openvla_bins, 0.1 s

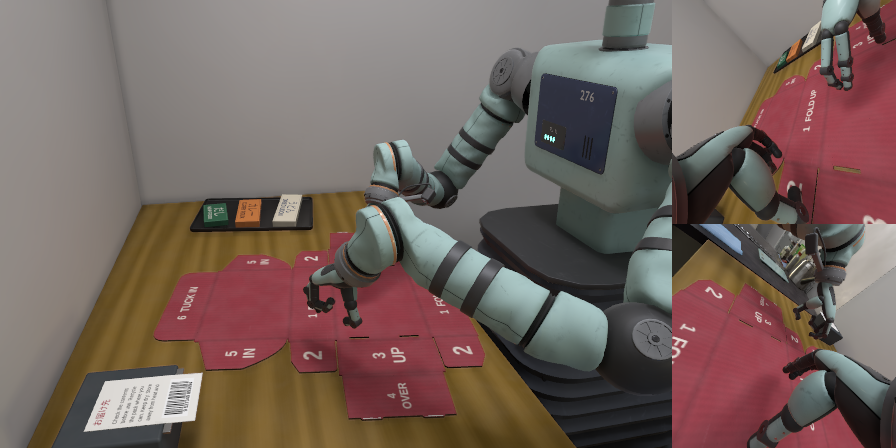R 68 81 885, -1 92 40, -50 34 -80, 81, tips 13 -8 104, 18 86 105, 3 86 105. L -6 144 723, 0 92 40, 79 25 -56, 27, tips 13 -12 91, 13 -66 92, 5 -36 62. Base. Camera 481, 0 -91 -40

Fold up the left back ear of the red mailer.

128 135 130 129 125 127 255 128 128 128 128 128 128 128 128 128 126 133 130 128 142 133 80 128 128 128 128 128 128 128 128 128 128 128 128
